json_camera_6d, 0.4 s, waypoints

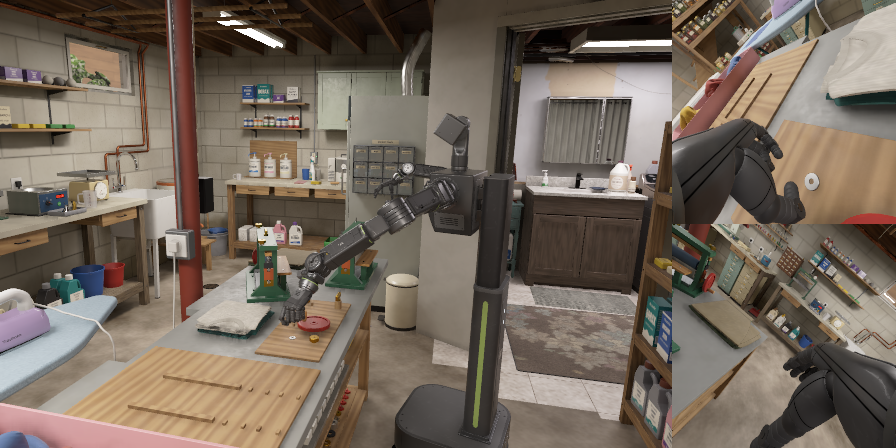R 255 -137 2491, -20 97 15, -97 -22 12, 80, tips 13 -7 104, 17 86 105, 3 85 105, -11 86 102, -23 85 87. L -135 316 1469, -2 98 20, 69 -13 71, 18, tips 14 -18 91, 14 -61 92, 5 -37 62, -8 -34 55, -18 -33 50. Base. Camera 667, 2 -98 -20
{"right": {"position": [0.255, -0.137, 2.491], "rotation": [-0.145, 0.123, -0.982, -0.969, -0.218, 0.116], "gripper": 0.080, "thumb": [0.013, -0.007, 0.104], "index": [0.017, 0.086, 0.105], "middle": [0.003, 0.085, 0.105], "ring": [-0.011, 0.086, 0.102], "little": [-0.023, 0.085, 0.087]}, "left": {"position": [-0.135, 0.316, 1.469], "rotation": [-0.722, -0.152, 0.675, 0.692, -0.135, 0.709], "gripper": 0.018, "thumb": [0.014, -0.018, 0.091], "index": [0.014, -0.061, 0.092], "middle": [0.005, -0.037, 0.062], "ring": [-0.008, -0.034, 0.055], "little": [-0.018, -0.033, 0.050]}, "base": [0.000, 0.000, 0.000]}

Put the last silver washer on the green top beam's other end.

{"right": {"position": [0.255, -0.137, 2.491], "rotation": [-0.145, 0.122, -0.982, -0.969, -0.218, 0.116], "gripper": 0.081, "thumb": [0.013, -0.008, 0.104], "index": [0.017, 0.086, 0.105], "middle": [0.003, 0.086, 0.105], "ring": [-0.011, 0.087, 0.102], "little": [-0.023, 0.085, 0.087]}, "left": {"position": [-0.137, 0.366, 1.485], "rotation": [-0.720, -0.153, 0.677, 0.693, -0.136, 0.708], "gripper": 0.019, "thumb": [0.014, -0.018, 0.091], "index": [0.013, -0.061, 0.091], "middle": [0.005, -0.037, 0.062], "ring": [-0.008, -0.034, 0.055], "little": [-0.017, -0.033, 0.049]}, "base": [0.000, 0.000, 0.000]}
